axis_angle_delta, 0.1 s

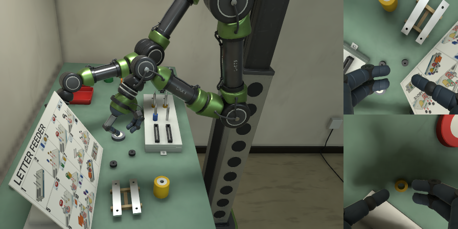R 614 93 24, -1 0 -100, -64 -77 1, 33, tips 0 -26 130, 12 25 131, -12 25 131. L 361 259 177, 0 0 -100, 84 54 0, 32, tips 0 25 130, 12 -24 131, -12 -24 131. Base. Camera 324 1027 773, -13 -82 -55, -99 9 9

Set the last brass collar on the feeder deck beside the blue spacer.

right position: -0.1 -0.1 -0.8; thumb: 0.0 0.0 0.0; index: 0.0 0.0 0.0; middle: 0.0 0.0 0.0
left position: 0.0 0.0 0.0; gripper: 3.2; thumb: 0.0 0.0 0.0; index: 0.0 -0.1 0.0; middle: 0.0 0.0 0.0
base: 0.0 0.0 0.0
